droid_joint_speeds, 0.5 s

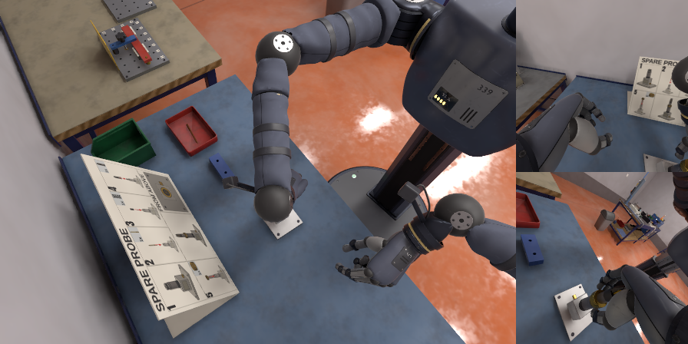R joints 94 18 -109 70 115 -108 -156, 509 -147 961, 0 0 -100, -89 -45 0, 37, tips 14 21 124, 24 73 125, 7 73 125, -10 40 66, -22 39 60. L joints 81 46 -84 126 -142 73 -57, 534 68 1054, 24 -56 -79, -92 -40 0, 13, tips 15 -27 124, 15 -67 126, 7 -43 74, -10 -40 66, -21 -39 60. Torso joints 718. Base. Camera 768 80 1723, -30 -37 -88, -76 65 -1

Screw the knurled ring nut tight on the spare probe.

[0.00, 0.00, 0.00, 0.01, 0.00, 0.00, 0.01, 0.70, 0.002, 0.008, 0.000, 0.000, -0.004, 0.000, 0.000, -0.003, 0.001, 0.000, 0.000, 0.000, 0.000, 0.000, 0.000, 0.00, 0.00, 0.00, 0.00, 0.00, 0.00, 0.00, 0.86, 0.000, 0.000, 0.000, 0.000, 0.000, 0.000, 0.000, 0.000, 0.000, 0.000, 0.000, 0.000, 0.000, 0.000, 0.000, 0.000, 0.000, 0.000, 0.000]
